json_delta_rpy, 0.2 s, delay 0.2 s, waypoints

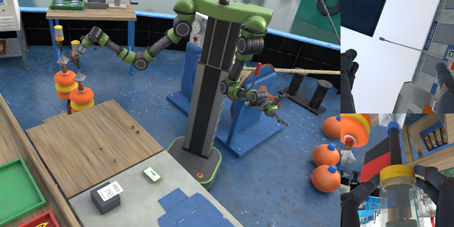R 332 -878 1156, 35 -51 -79, 83 55 2, 50, tips 0 -34 145, 12 34 147, -12 34 147. L 402 523 1298, 59 55 58, 43 40 -81, 126, tips 0 75 145, 12 -74 147, -12 -74 147. Base. Camera 1775 413 2178, -73 -28 -63, -43 90 10

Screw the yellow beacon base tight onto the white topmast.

{"right": {"position": {"x": 2.8, "y": -0.1, "z": 1.6}, "rotation": {"roll": -0.3, "pitch": -0.3, "yaw": -38.0}, "grip": 0.29, "thumb": {"thumb_x": 0.0, "thumb_y": 10.5, "thumb_z": -1.5}, "index": {"index_x": 0.0, "index_y": -9.5, "index_z": -1.5}, "middle": {"middle_x": 0.0, "middle_y": -9.6, "middle_z": -1.5}}, "left": {"position": {"x": 0.4, "y": -0.6, "z": 0.2}, "rotation": {"roll": -0.4, "pitch": 0.4, "yaw": -0.4}}, "base": {"forward": 0.2, "left": -0.1, "turn_left": 0.1}}
